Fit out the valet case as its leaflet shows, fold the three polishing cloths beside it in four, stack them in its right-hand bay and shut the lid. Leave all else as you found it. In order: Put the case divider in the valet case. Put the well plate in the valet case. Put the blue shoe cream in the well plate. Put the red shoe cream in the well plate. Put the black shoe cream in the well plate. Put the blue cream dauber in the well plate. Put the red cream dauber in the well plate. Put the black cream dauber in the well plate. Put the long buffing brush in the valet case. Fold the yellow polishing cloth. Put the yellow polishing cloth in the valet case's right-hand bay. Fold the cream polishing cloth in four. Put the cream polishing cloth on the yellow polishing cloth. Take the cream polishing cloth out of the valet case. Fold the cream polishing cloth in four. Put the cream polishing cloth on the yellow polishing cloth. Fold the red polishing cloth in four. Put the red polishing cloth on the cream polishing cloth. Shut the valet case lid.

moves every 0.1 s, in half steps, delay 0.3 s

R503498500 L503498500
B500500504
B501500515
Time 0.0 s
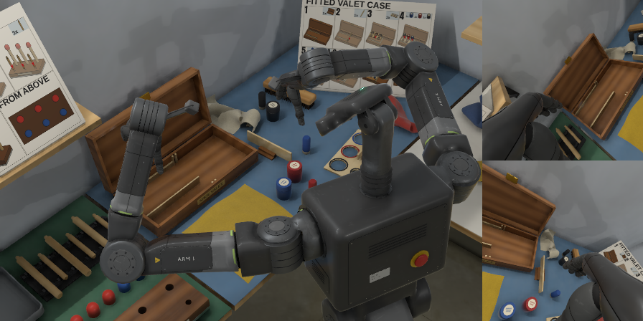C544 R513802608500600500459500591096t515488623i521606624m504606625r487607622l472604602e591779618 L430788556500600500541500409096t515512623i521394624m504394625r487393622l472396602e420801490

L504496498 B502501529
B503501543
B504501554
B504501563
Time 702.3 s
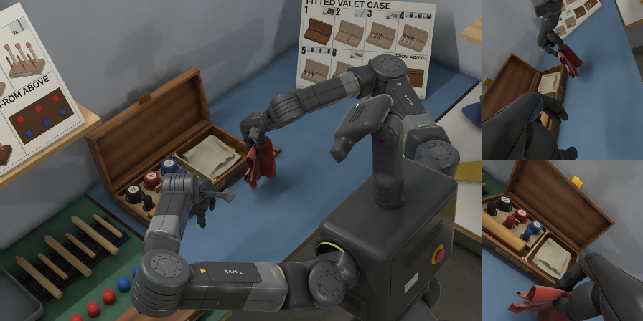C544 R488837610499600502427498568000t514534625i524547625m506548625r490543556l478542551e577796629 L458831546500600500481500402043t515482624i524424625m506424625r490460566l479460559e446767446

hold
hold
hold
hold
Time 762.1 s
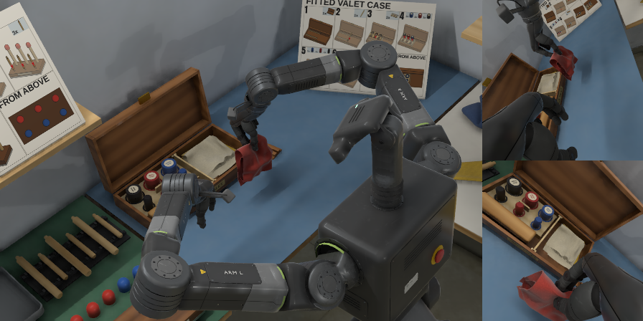C544 R485836611521596481429528565000t512535625i525546624m507549626r490543556l478542551e569782625 L458831546500600500481500402043t515482624i524424625m506424625r490460566l479460559e446768446

R496500505515500517500
R498500503509500512500
R500498503505500507500
hold
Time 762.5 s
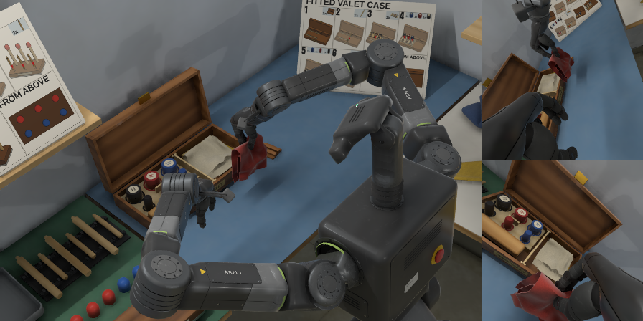C544 R483837613504600497427505568000t512535624i525546624m507549626r490543556l478542551e574782626 L458831546500600500481500402043t515482624i524424625m506424625r490460566l479460559e446768446

hold
hold
hold
hold
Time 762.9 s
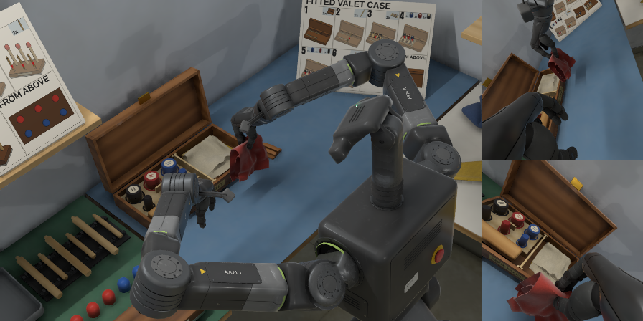C544 R482837614500600501426500568000t512535624i525546624m507549626r490543556l478542551e575782626 L458831546500600500481500402043t515482624i524424625m506424625r490460566l479460559e446768446

hold
hold
hold
hold
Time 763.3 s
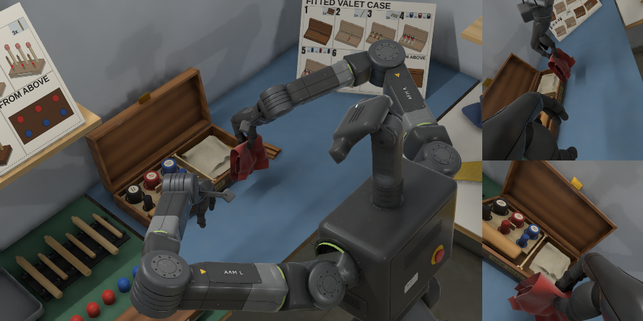C544 R482837614500600501426500568000t512535624i525546624m507549626r490543556l478542551e575782626 L458831546500600500481500402043t515482624i524424625m506424625r490460566l479460559e446768446

hold
hold
hold
hold
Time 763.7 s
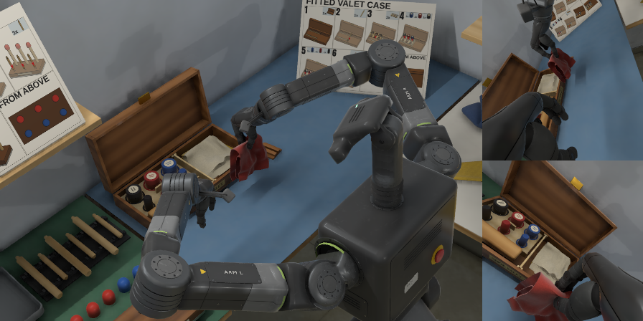C544 R482837614500600501426500568000t512535624i525546624m507549626r490543556l478542551e575782626 L458831546500600500481500402043t515482624i524424625m506424625r490460566l479460559e446768446

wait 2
R498500503
R494502508
R487506513
R484508518502500501500
R478510521
R475512526e481504495
R472514526502500501500
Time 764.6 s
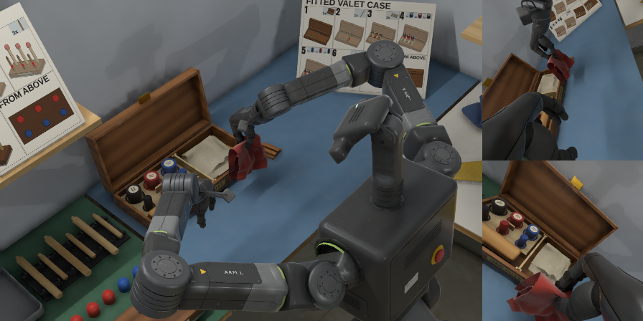C544 R481838616500600501426500568000t512535624i525546624m507549626r490543556l478542551e574783626 L458831546500600500481500402043t515482624i524424625m506424625r490460566l479460559e446768446

R472514526502500504500
R475518526502500504500
R473516527502500504500
R473516527505500504500
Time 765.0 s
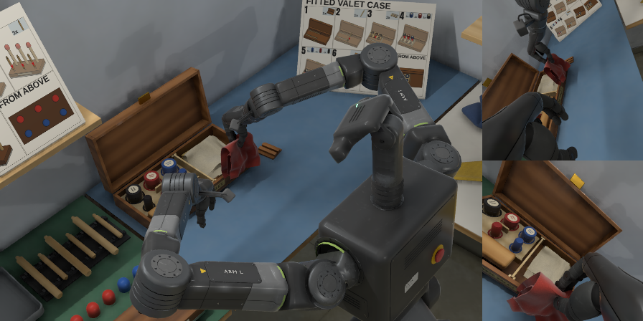C544 R475840621500600501427499568000t512535624i525546624m507549626r490543556l478542551e570784625 L458831546500600500481500402043t515482624i524424625m506424625r490460566l479460559e446767446

R473516527505500504500
R475518526503500505500
R475516526
R473518525505500504500e476510491
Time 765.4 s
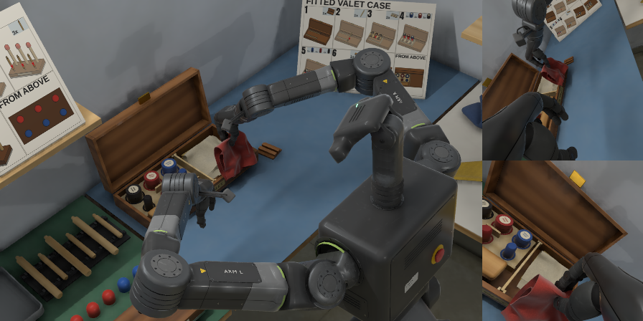C544 R469844627498600503426496568000t512535624i525546624m507549626r490543556l478542551e566788625 L458831546500600500481500402043t515482624i524424625m506424625r490460566l479460559e446767446

R473520525505500504500
R476522524503500505500
R477522525505502507500
R477522523505500507500
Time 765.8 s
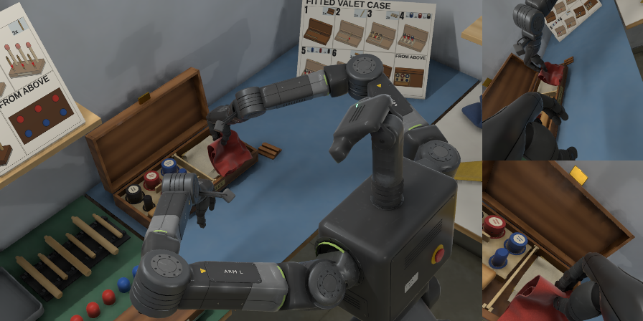C544 R463849632495600505427493567000t512535624i525546624m507549626r490543556l478542551e562791624 L458831546500600500481500402043t515482624i524424625m506424625r490460566l479460559e446767446

R477522523505500507500
R477524523505500507500
R477524523507500508500
R481522521507500508500
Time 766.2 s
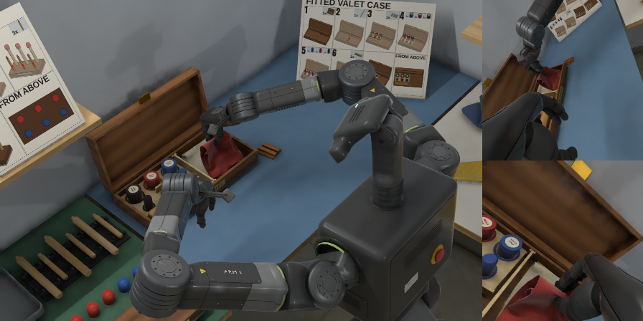C544 R457854637492599508427489567000t512535624i525546624m507549626r490543556l478542551e558795622 L458831546500600500481500402043t515482624i524424625m506424625r490460566l479460559e446768446

R486518517508500506500
R490512510506500505500
R494508508
hold
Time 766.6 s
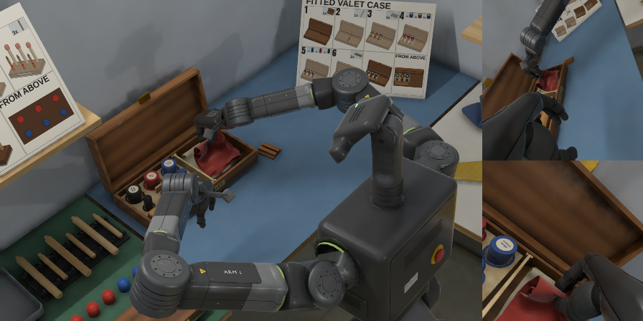C544 R452859642488598512428483567000t512535624i525546624m507549626r490543556l478542551e554800620 L458831546500600500481500402043t515482624i524424625m506424625r490460566l479460559e446768446

R502500501500500503500
R501498498
hold
hold
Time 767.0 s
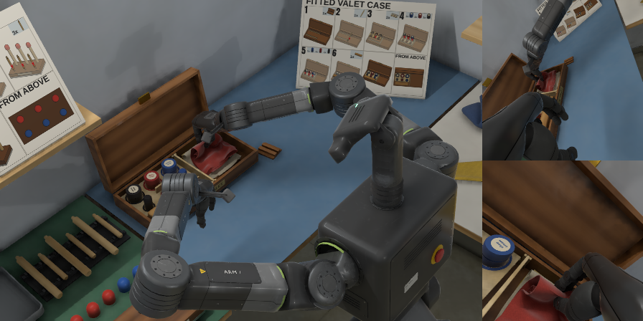C544 R450861644486598515428480566000t512535624i525546624m507549626r490543556l478542551e553802619 L458831546500600500481500402043t515482624i524424625m506424625r490460566l479460559e446768446

R502498501t505528489i495491496m498488493
R500498503t504511496i499503500m500503497r500500503l501498502
R498496503t502491500i501521502m500518500r500496506l500499504
R496496505t502484500i500523501m499518500r500498505l500498505
R495496506t501480501i498523500m498519500e488494493
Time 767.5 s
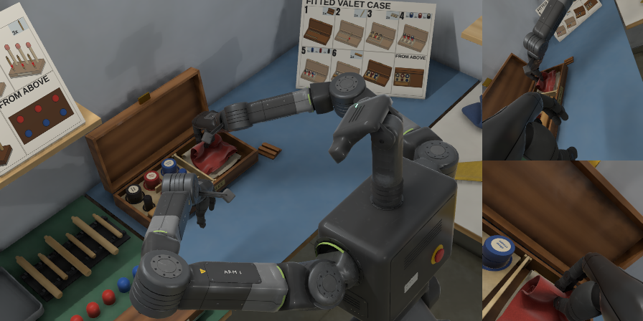C544 R450862644485598515428479566000t513535624i525547625m507550626r490543556l478542551e553802620 L458831546500600500481500402043t515482624i524424625m506424625r490460566l479460559e446768446

R495496506t500489500i498512499m499511499r500500502l500500502
R495494506t500497500i499505499r500500502l501500502
R495498506m500501500r500500502
R495496506r500500502l501500502
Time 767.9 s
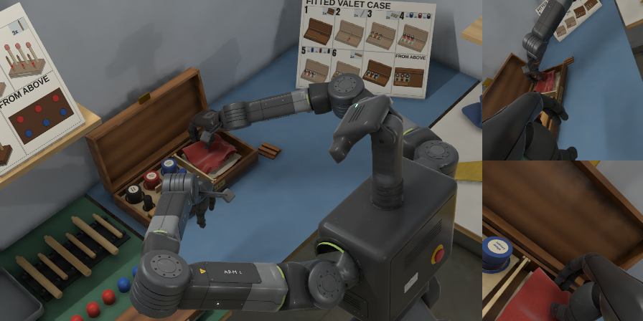C544 R449862645485598515428479566032t515522624i525570626m507569626r490541562l478539556e552802619 L458831546500600500481500402043t515482624i524424625m506424625r490460566l479460559e446767446

R496496505i500499500r500500502l500500502
R498496503
R500498503
hold
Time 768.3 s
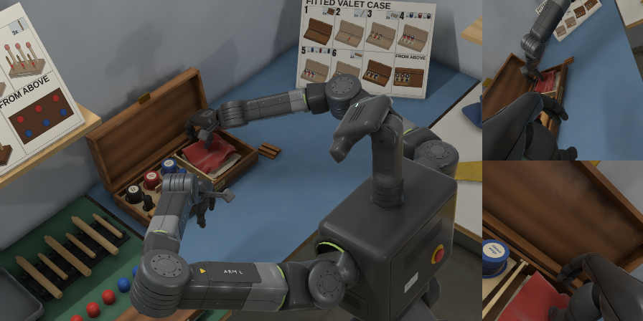C544 R447861647485598515428479566041t515519624i524575625m506574625r490541564l479539558e550802618 L458831546500600500481500402043t515482624i524424625m506424625r490460566l479460559e446767446

hold
hold
R503492500
R503486500
R503480500
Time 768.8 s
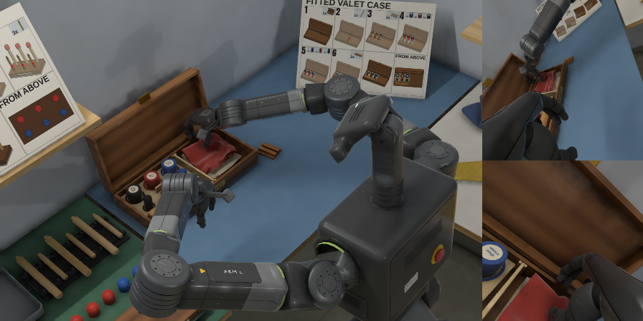C544 R446861647484598515428479566040t515519624i523574625m506574625r490541565l478539560e549802617 L458831546500600500481500402043t515482624i524424625m506424625r490460566l479460559e446767446

R504474498
R504470498
R504470498
R504478498
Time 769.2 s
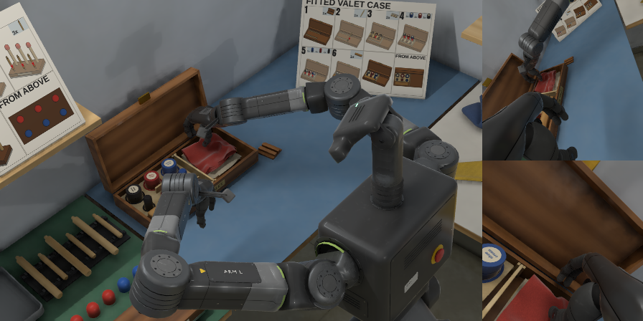C544 R446859648485598515428479566040t515519624i523574625m506574625r490541565l478539560e550801617 L458831546500600500481500402043t515482624i524424625m506424625r490460566l479460559e446767446

R504484498
hold
hold
hold
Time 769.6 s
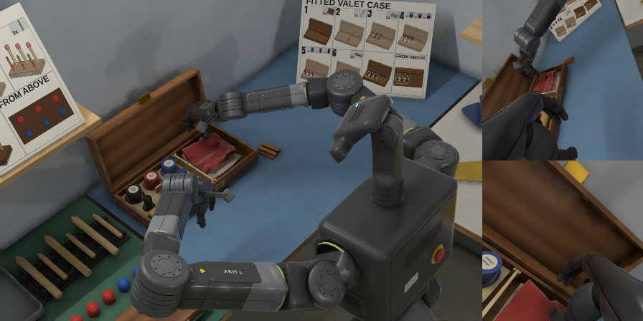C544 R447854647484598515428479566040t515519624i523574625m506574625r490541565l478539560e550799618 L458831546500600500481500402043t515482624i524424625m506424625r490460566l479460559e446767446

R504488495502500501500t500495500i500505500m500505500 L501496496
R503476490503500502500 L499494492
R504460485505500504500 L498492486
R506450479505500507500e511472506 L499490482
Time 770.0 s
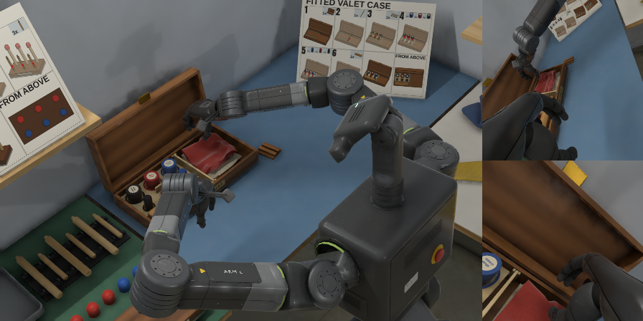C544 R447853647484598515428479566040t515519624i523574625m506574625r490541565l478539560e551798618 L458831546500600500481500402043t515482624i524424625m506424625r490460566l479460559e446767446

R505438474508500509500e513466506 L496488476
R503430470510500510500e515466504 L494486475
R495428471510500510500e504470498 L494486472
R484432475510500510500e492472491 L494486472
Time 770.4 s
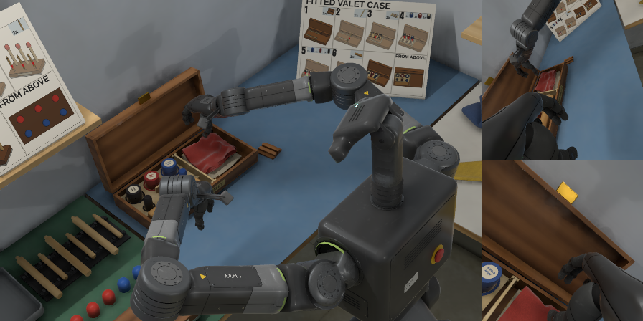C544 R447845644481596518429473565049t515515624i524579625m506579625r490541565l478539560e553794619 L457830543500600500481500402043t515482624i524424625m506424625r490460566l479460559e447769443

R468438480509500512500 L492486471
R454442484510500513500 L491486473
R446446488511500511500 L493486474
R443446488513500513500 L494486472e503526477
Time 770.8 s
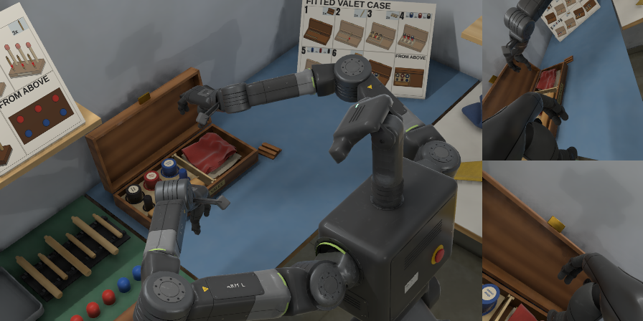C544 R444830638474593525432463563049t515515624i524579625m506579625r490541565l478539560e554788619 L455828537500600500481500402043t515482624i524424625m506424625r490460566l479460559e448771437

R444446487512500514500 L494486472
R445446490512500514500 L494486472
R446454498511500511500 L495484473
R447466506510500510500 L495486473
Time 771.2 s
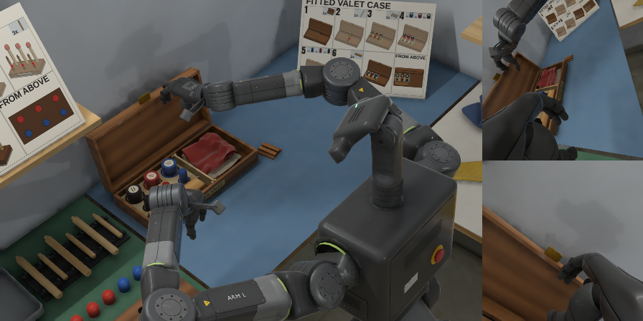C544 R432819636466588532435453560049t515515624i524579625m506579625r490541565l478539560e546785613 L453825531500600500481500402043t515482624i524424625m506424625r490460566l479460559e449775431

R452486519508500509500 L494488478
R462500526505500507500 L495490481
R475508526503500505500 L498492486
R484506520 L500492490
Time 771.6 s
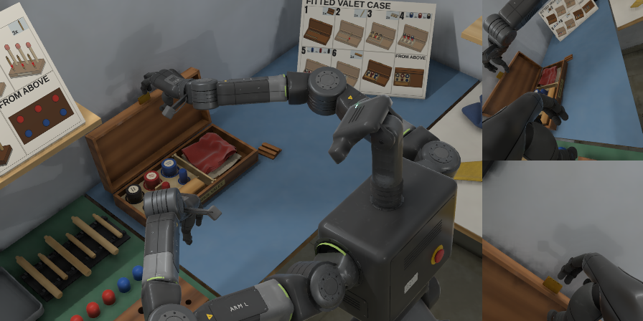C544 R420811636459583538439444556049t515515624i524579625m506579625r490541565l478539560e536786604 L451823525500600500481500402043t515482624i524424625m506424625r490460566l479460559e451780426

R494504511
L501496498
hold
hold
